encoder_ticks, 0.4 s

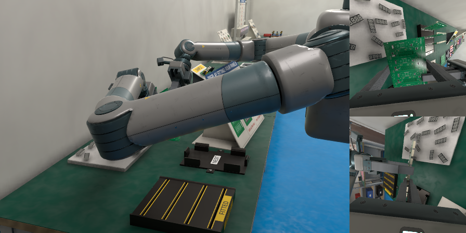R joints 75 44 -78 98 -65 64 35, 598 -91 152, -11 70 -71, 11 -70 -71, 8. L joints 69 30 -76 99 -94 52 -108, 635 -46 113, 12 -70 -70, 13 -69 71, 121. Torso joints 668. Base. Camera 27 980 516, 44 -85 -30, -89 -46 1
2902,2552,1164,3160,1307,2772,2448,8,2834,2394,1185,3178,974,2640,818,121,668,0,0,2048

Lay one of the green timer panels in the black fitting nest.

2905,2556,1167,3158,1313,2778,2445,30,2834,2394,1185,3178,974,2640,819,100,668,0,0,2048
